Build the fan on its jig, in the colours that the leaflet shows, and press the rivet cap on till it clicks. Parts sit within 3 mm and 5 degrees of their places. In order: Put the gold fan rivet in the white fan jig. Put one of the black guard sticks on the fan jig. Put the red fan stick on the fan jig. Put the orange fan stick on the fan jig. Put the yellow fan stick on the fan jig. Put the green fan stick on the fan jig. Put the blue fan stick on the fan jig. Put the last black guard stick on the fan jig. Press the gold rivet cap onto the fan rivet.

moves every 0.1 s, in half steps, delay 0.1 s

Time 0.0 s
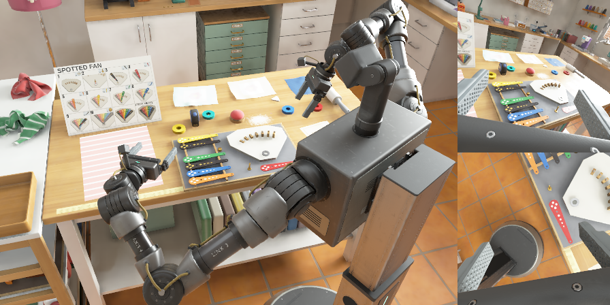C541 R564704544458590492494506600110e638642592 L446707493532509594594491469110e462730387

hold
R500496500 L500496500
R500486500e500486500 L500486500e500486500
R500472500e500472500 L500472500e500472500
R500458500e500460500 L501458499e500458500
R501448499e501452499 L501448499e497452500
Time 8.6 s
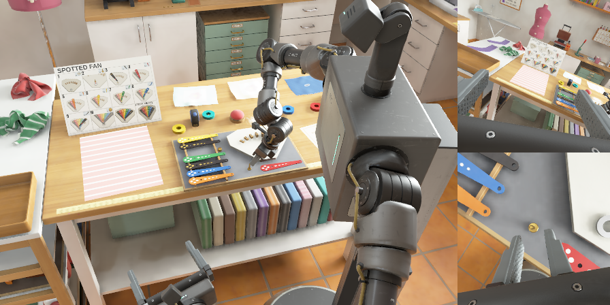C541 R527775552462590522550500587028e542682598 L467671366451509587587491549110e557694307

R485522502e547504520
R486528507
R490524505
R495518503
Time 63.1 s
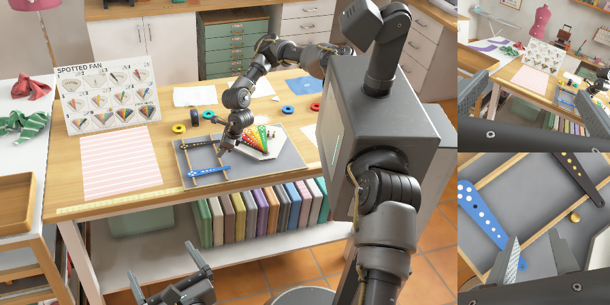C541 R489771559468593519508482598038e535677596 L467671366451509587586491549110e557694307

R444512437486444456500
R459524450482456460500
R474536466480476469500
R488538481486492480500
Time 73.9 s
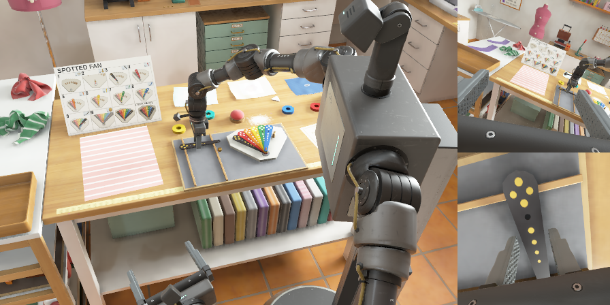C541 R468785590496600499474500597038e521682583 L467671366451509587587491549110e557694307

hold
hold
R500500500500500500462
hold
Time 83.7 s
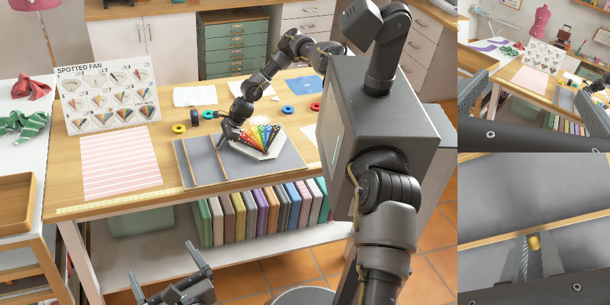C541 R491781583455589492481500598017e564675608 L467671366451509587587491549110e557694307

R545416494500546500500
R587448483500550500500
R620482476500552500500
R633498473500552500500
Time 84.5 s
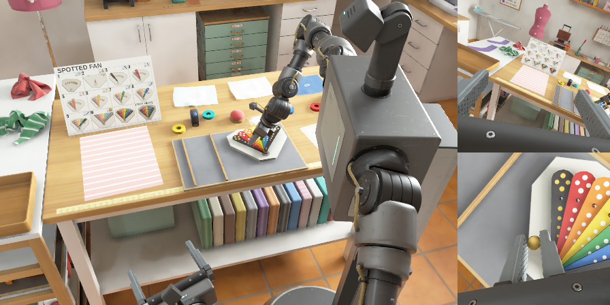C541 R529769575458589520543500590017e579666612 L467671366451509587587491549110e557694307

R571504486500526500500
R555508490500522500500
R537510495500514500500
R518512497500506500500
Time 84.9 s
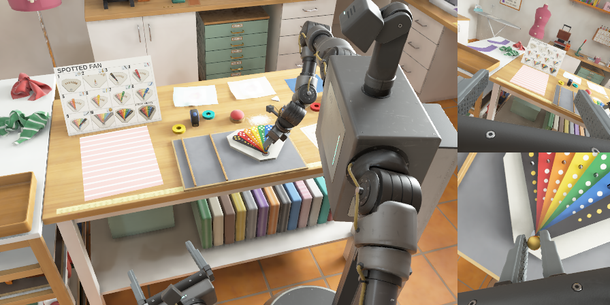C541 R541770573462589526556500583017e582671611 L467671366451509587587491549110e557694307

R506510500500502500500
hold
R500502500
hold
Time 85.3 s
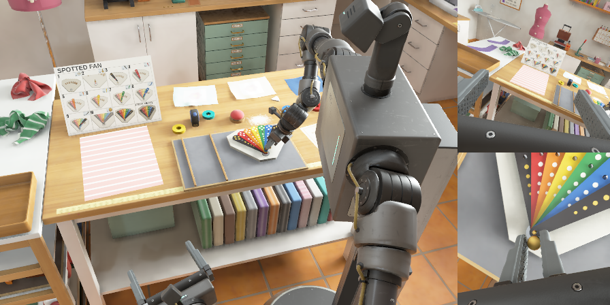C541 R542772573462589526557500582017e582673611 L467671366451509587587491549110e557694307

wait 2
R495500503
R488502508
R485502511
R487502512
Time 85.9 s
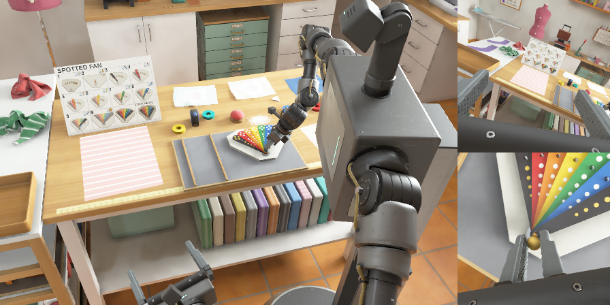C541 R541772574462589526557500582017e581671611 L467671366451509587587491549110e557694307

R492502506
R497504503
R500508500
R500508500
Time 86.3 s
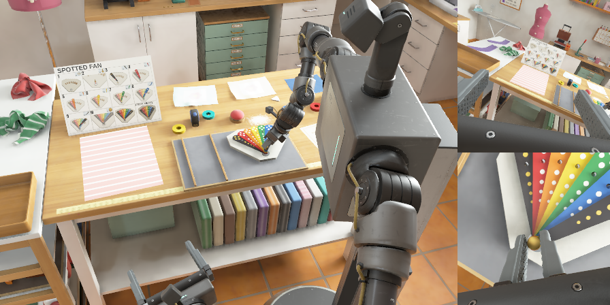C541 R539773575462589526557500582017e581671612 L467671366451509587587491549110e557694307

R500508500
R500508500
R500508500
R500508500
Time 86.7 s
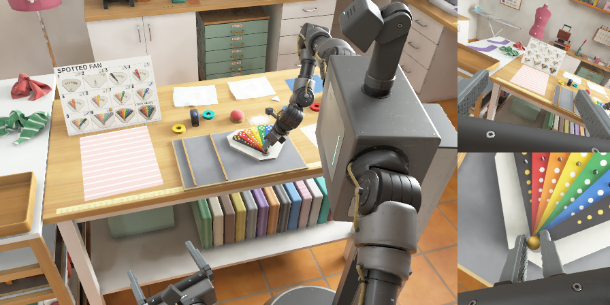C541 R539774575462589526557500582017e580672611 L467671366451509587587491549110e557694307

R500508500
R500508500
R500510500e490508496
R500514500
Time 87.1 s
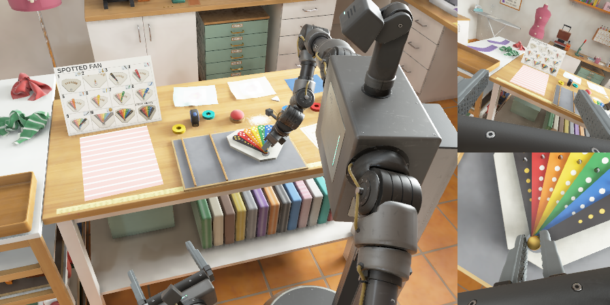C541 R539775575462589527557500582017e580673611 L467671366451509587587491549110e557694307

hold
hold
hold
R499502501500500500500
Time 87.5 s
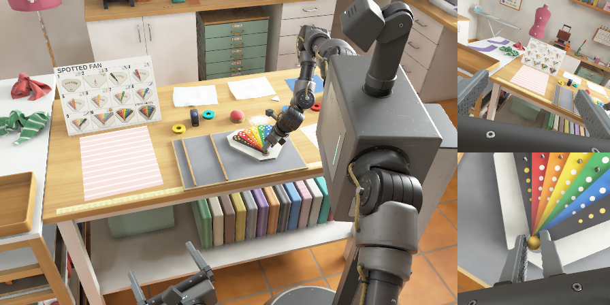C541 R539775575462588527557500582017e579673611 L467671366451509587587491549110e557694307

hold
hold
hold
R500500500
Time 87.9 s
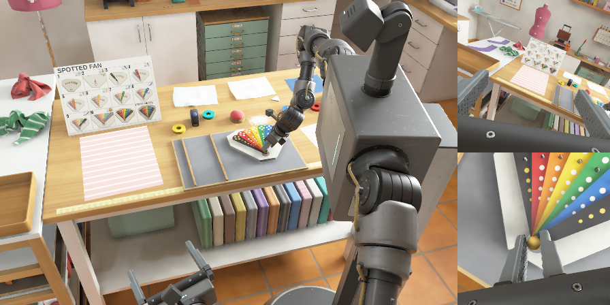C541 R539775575462588527557500582017e579673611 L467671366451509587587491549110e557694307

hold
hold
hold
R500500500500500500540
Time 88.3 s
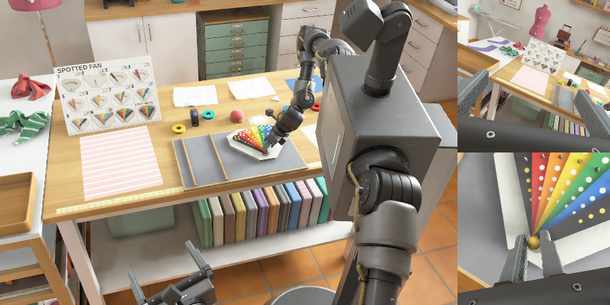C541 R539775575462588527557500582017e579673611 L467671366451509587587491549110e557694307

R500500500500500500540
R500500500500500500540
hold
hold
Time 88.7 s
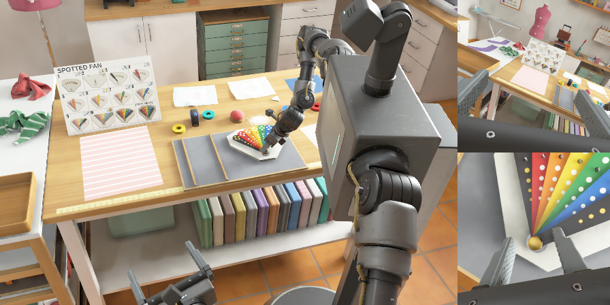C541 R539775575462588527557500582059e579673611 L467671366451509587587491549110e557694307

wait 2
R500496500
R499488501
R499470501499504499500
R500452500499512499500
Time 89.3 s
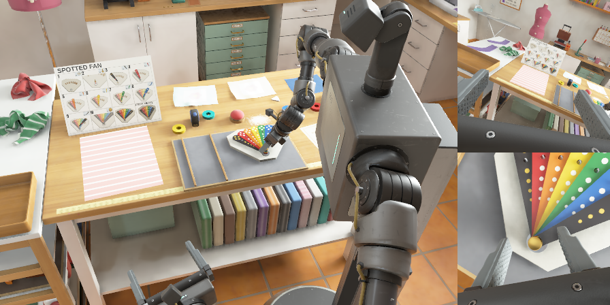C541 R539774575462589527558500582059e580671611 L467671366451509587587491549110e557694307

R501440499499518499500
R504454496497518497500
R503468500499516499500
R507484498497516497500e463506494
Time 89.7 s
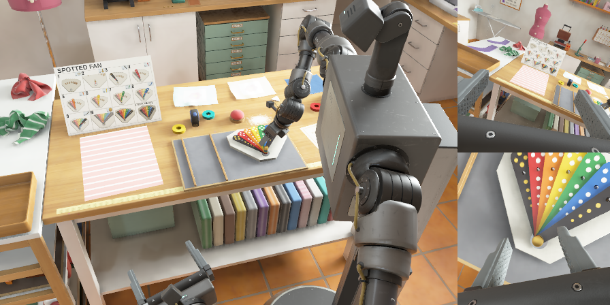C541 R539764574466589529566501575059e579664613 L467671366451509587587491549110e557694307

R506486502500516497500e439522494
R504486504500516497500e416532487
R503484508500516497500e404528476
R500486503500516497500e384522472
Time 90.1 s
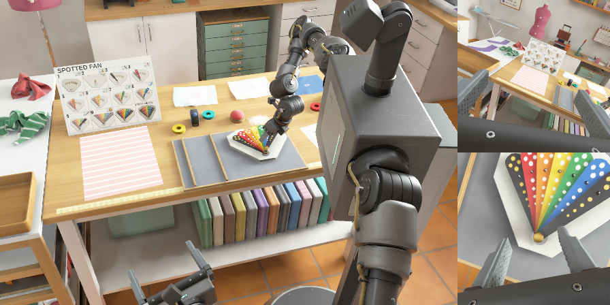C541 R540760574470590531573501568059e566668610 L467671366451509587587491549110e557694307

R498484506501514499500e369494461
R497484513504512498500e387480467
R498490517e437478481
hold
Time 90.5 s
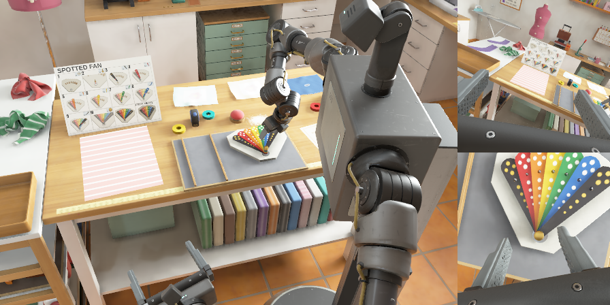C541 R540757575473590534579501561059e547666605 L467671366451509587586491549110e557694307

hold
hold
hold
hold
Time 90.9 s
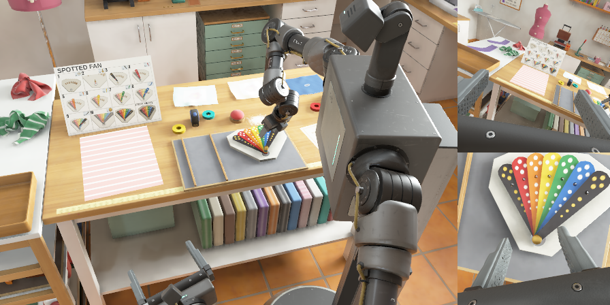C541 R540757575473590535579500561059e546666605 L467671366451509587587491549110e557694307

hold
hold
hold
hold
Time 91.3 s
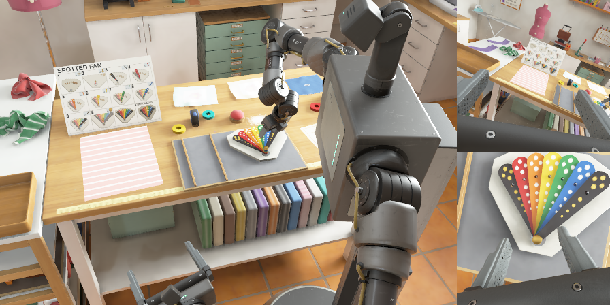C541 R540757575474590535579500561059e546666605 L467671366451509587587491549110e557694307

hold
hold
hold
hold
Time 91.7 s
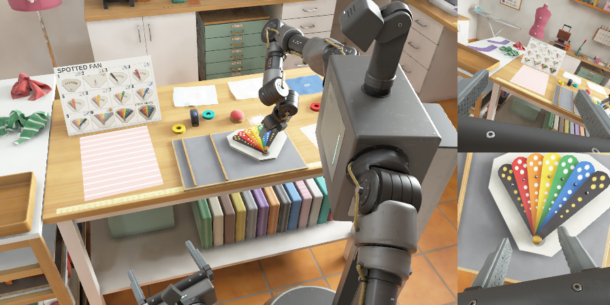C541 R540757575474590535579500561059e546666605 L467671366451509587587491549110e557694307

hold
hold
hold
hold
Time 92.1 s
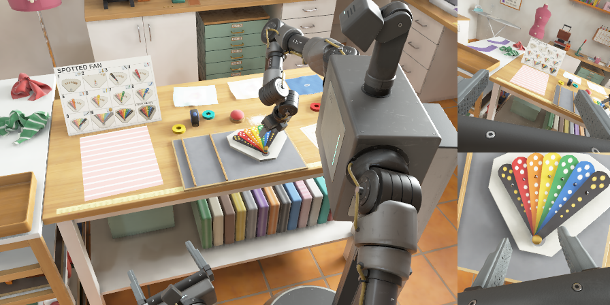C541 R540757575474590535579500561059e546666605 L467671366451509587587491549110e557694307

done
